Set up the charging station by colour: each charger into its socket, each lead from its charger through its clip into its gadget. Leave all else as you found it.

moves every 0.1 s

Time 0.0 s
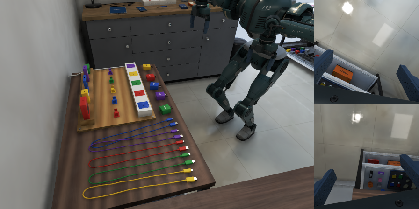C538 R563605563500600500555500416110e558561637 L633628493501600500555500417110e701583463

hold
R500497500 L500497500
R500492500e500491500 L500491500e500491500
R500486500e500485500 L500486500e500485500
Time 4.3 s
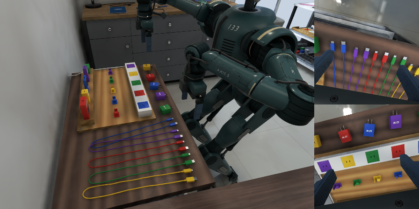C538 R488599487500600500526500403110e507555559 L533622398501600500527500404110e588578349

R501504497494503496460 L497498504501508500460
R502507494488506492460 L494496509502516501460
R502508493485507491460 L491495512502520501460
R502505492484507491460 L490495513502520501460
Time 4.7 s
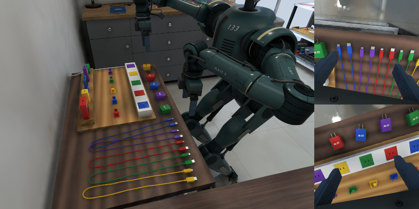C538 R489602485509599487519485403087e507560563 L530621401500600502508502400090e585578350

R502503491484508491466 L490495513503520501463
R500502491485509492500 L490494514503520501500
R499500491485509492500 L490494513503520501500
R498498491485509492500 L489494514502520501500
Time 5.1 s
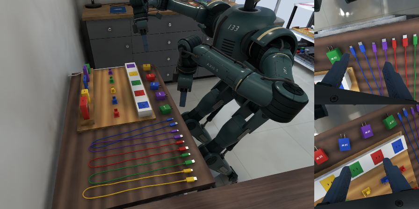C538 R489602481518591464504462407053e508566569 L526619407500600506479506402054e579578352

R497497491485509492500 L489494514502520501500
R496495491485510493500 L490494513502520501500
R494494492486510493500 L490494513503520501500
R493492492486510493500e506508511 L490495513503520501500e486496507
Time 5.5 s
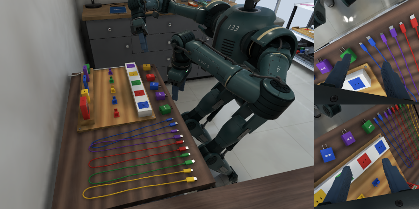C538 R487600477521579443486444418053e510572574 L522616412501600510451509413053e572578355

R492491492486511493500 L490495513502520501500
R491490494486511493500 L490494514502520501500
R489489494486511493500 L489494514503520501500
R487489495486512493500 L489494513503520501500
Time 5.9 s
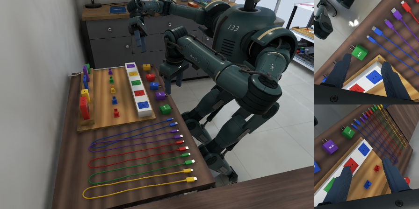C538 R484597474518566427470433432053e512576579 L518614417503599512431511429053e566577358

R486488496487512494500 L490495513502520501500
R485487497487512494500 L490495514502520501500
R484487498487512494500 L490496514503520501500
R483487499487513493500 L489498514503520501500
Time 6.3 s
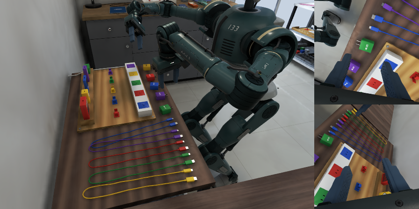C538 R478592473510549414452426452053e514579582 L513612423506599515413512452053e559577363

R481486500487513493500 L489501514502520501500
R480487502488513493500 L489503513502520501500
R479487503488514494500 L490507511503520501500
R480487504488514494500 L491511509503520501500
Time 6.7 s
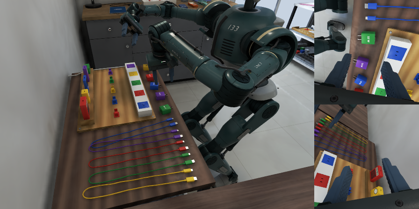C538 R469585473495531405436426480053e517582585 L508613429510598517402513484053e553579368

R478488505488514494500 L493514507502520501500e493505507
R477488507489514493500 L495516505502520501500
R477489508489514493500 L496517503503519502500
R477490509489514493500 L498518501503520502500
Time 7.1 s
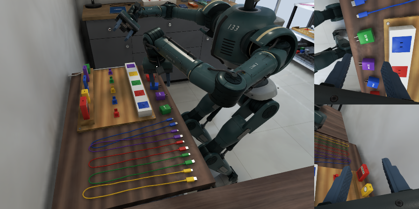C538 R460580475477516404428431505053e518583587 L506619431513598517401511513053e550582371

R476491510489514493500 L499518500502520501500
R476492511490514493500 L499517500502520501500
R476494512490515493500 L499518500502520501500
R477495512490515492500 L499518500503520501500
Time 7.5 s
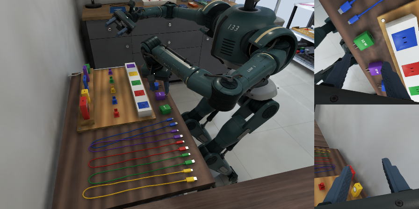C538 R451577479461507408425440527053e519583588 L505626431516597517408509538053e550586372

R477496512491515492500 L499518500503520501500
R478497513491514492500 L500517499502520501500
R479498514491514491500 L501518500502520501500
R479501514492515491500 L501518501502520501500
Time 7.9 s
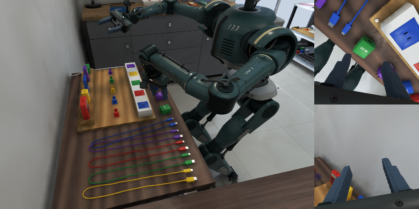C538 R441576484443501418426455550053e520574588 L505633431520597515423506564053e549590373

R479502514493515491500e499469494 L501518501503520501500e499505502
R481505514493515490500 L502517501503520501500
R482508514493515490500 L502514501502520501500
R484508512494515490500 L502510501502519501500
